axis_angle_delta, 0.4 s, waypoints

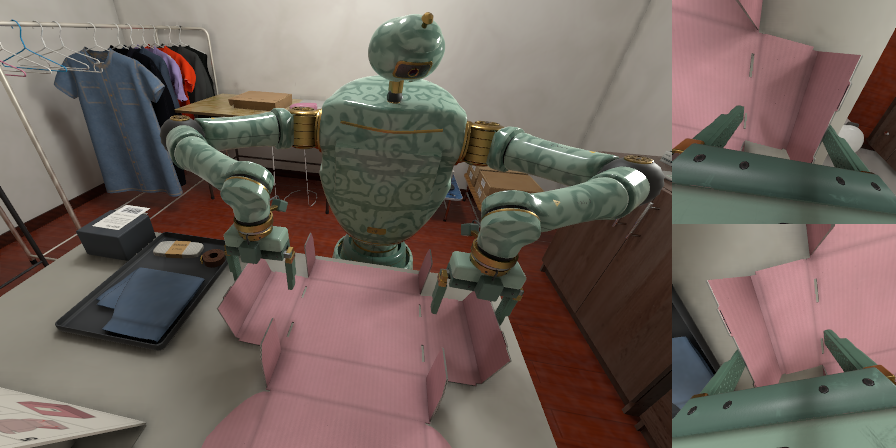R 532 -220 826, 0 4 -100, 1 100 4, 106. L 535 184 826, 0 -4 -100, -1 100 -4, 107. Base. Camera 967 -8 1266, -83 -13 -54, -17 98 4

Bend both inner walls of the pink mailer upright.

right position: -0.1 0.6 0.0; rotation: 0.97 -0.19 0.17 1.3; gripper: 9.8
left position: -0.1 -0.6 0.0; rotation: -0.98 0.16 -0.10 1.1; gripper: 9.8
base: 0.0 0.1 0.0
